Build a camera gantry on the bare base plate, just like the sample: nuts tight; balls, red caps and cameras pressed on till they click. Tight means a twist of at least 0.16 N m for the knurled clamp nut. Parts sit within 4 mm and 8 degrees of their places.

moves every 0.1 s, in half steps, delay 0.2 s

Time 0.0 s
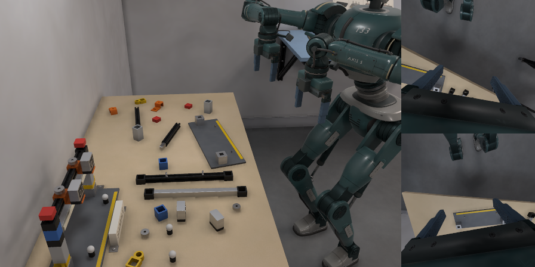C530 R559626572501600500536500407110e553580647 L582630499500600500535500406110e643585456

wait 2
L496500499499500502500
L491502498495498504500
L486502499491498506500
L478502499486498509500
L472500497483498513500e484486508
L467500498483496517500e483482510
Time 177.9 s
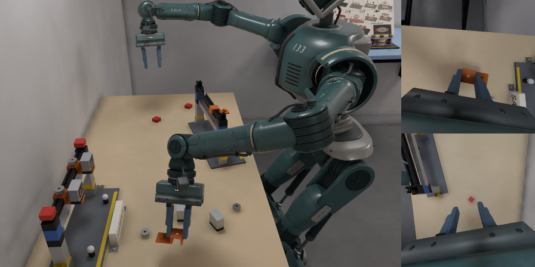C530 R450623587507596474404500473043e518578621 L483663403493587451401500516028e550586402

L506436566500534497500
L505422584500542497500
L507414592498546496500
L509412596498548496500e498460509
L507412598498550496500e496454512
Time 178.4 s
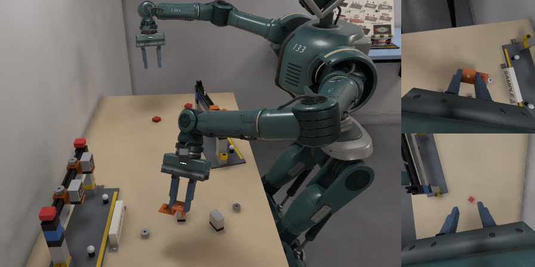C530 R450623587507596474404500473043e518578621 L484647420479587455410502544028e553580401

L508416600498550496500
L509422602498552496500
L511440610497554498500
L512458618497558498500
L512478626497562498500e464470538
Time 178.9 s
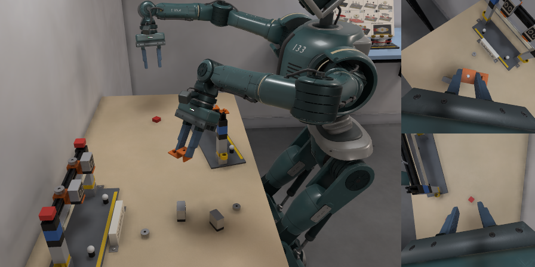C530 R450623587507596474404500473043e518578621 L486625447463587466441506580028e550570406

L512492631497566498500e459474542
L516498636496568499500e454480548
L515500638496568499500e451486553
L515502638497568500500e452488559
L518502637497568500500e454490563
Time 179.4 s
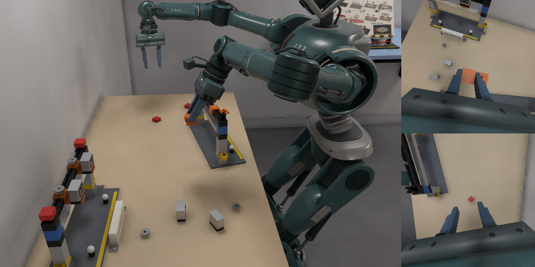C530 R450623587507596474404500473043e518578621 L490620481451586489496511599028e538563418

L518500637497568500500e454494568
L519500639497568500500e455500571
L519500639498568503500e458504573
L519500639499568504500e461508576
L520502637499568504500e465512578
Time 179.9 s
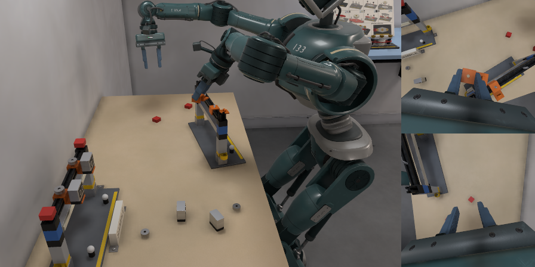C530 R450623587507596474404500473043e518578621 L495620518452586517556515582028e526561437

L521504633499566504500
L519516616499558504500
L514528595500548503500
L508542563502532501500
L504548535502516501500
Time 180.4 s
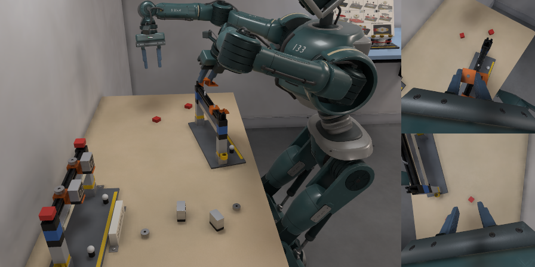C530 R450623587507596474404500473043e518578621 L501623552466586539591519537028e518567458

L499540514502506501500
L499526504500502500500
L498512499
hold
hold
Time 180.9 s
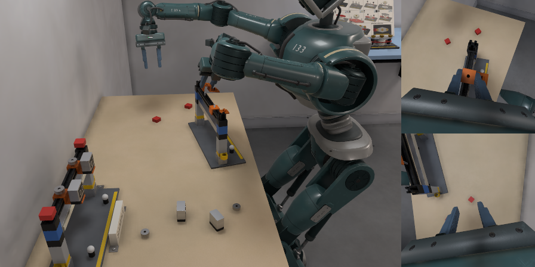C530 R450623587507596474404500473043e518578621 L502632559471585543595519525028e516572461

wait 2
L500502500
L500508500
L500512500
L500512500
L500510500
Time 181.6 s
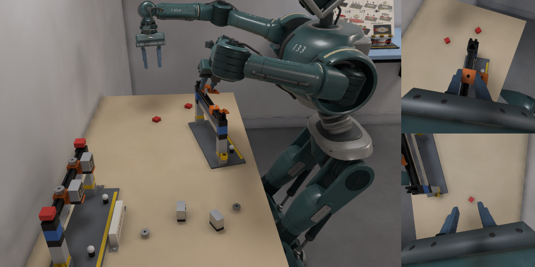C530 R450623587507596474404500473043e518578621 L502634559471585543595519526028e515573461

L500512500
L498510499
L494504498
L492502497502500494500
L496502499505500484500
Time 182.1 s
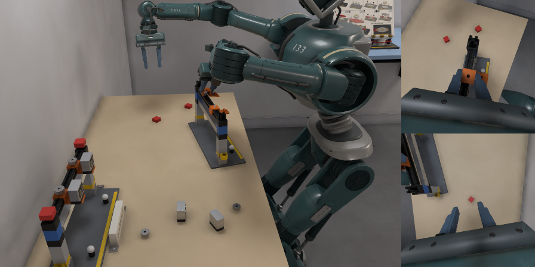C530 R450623587507596474404500473043e518578621 L501636559471585543595519526028e515575461

L496504499508500476500
L497506500506500475500e497522490
L498506499504500481500
L500508500
L500510500
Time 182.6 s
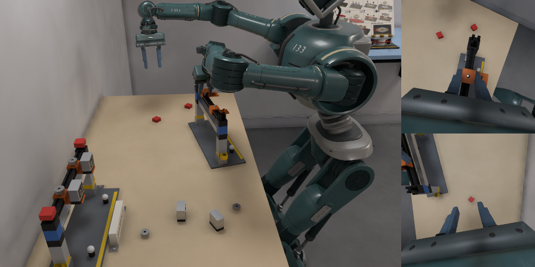C530 R450623587507596474404500473043e518578621 L500637558487587547597500526028e514580458

L502512501
L502512501
L500512500
L500510500
L501510498
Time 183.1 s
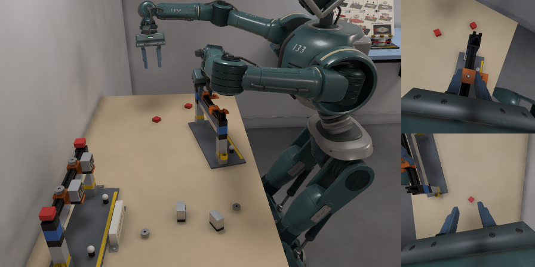C530 R450623587507596474404500473043e518578621 L501640558487587548597500526028e514581459

L501508498
hold
hold
L500500500500500500500
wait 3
L500500500500500500515
hold
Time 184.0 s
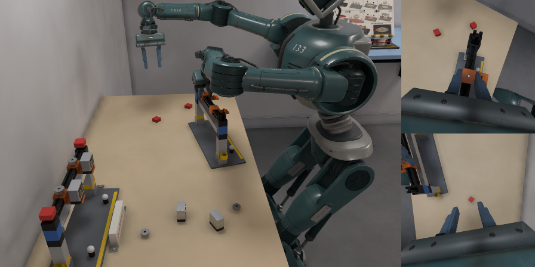C530 R450623587507596474404500473043e518578621 L501641558487587548597500526028e514582458

hold
hold
L501498498
L502496494
L504486485497498500500
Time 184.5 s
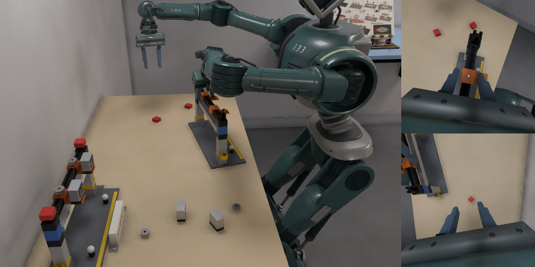C530 R450623587507596474404500473043e518578621 L501641558487587548597500526043e514582458

L505470469
L511460448496496499500
L516460425492490497500
L519464404488486496500
L522470387485482494500
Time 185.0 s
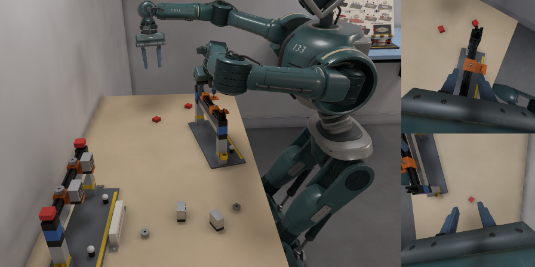C530 R450623587507596474404500473043e518578621 L503633547486588544595500530043e517576449

L524478376483478493500e546464415
L525484372482478491500
L526490370482478491500
L525496369483478490500
L525502369483478490500
